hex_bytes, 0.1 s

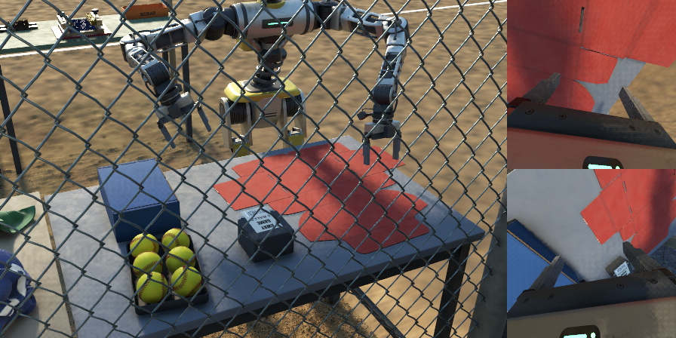R -188 724 1555, 42 90 -8, 90 -42 11, 110. L 424 845 1647, 4 98 -22, 89 7 46, 110. Base. Camera 926, 0 47 88, 100 0 0

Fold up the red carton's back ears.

78C8799408238377EB000800800800800800800000800800800
